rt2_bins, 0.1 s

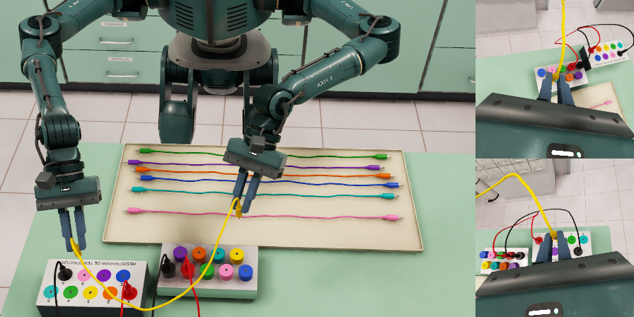R 750 -205 197, 65 14 -74, 20 -98 -2, 11. L 651 98 207, 61 -26 -75, -40 -92 0, 12. Base. Camera 1361 128 1114, -68 -3 -74, -5 100 0

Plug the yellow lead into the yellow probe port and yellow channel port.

0 128 128 128 128 128 128 255 129 129 128 128 128 128 255 128 128 128
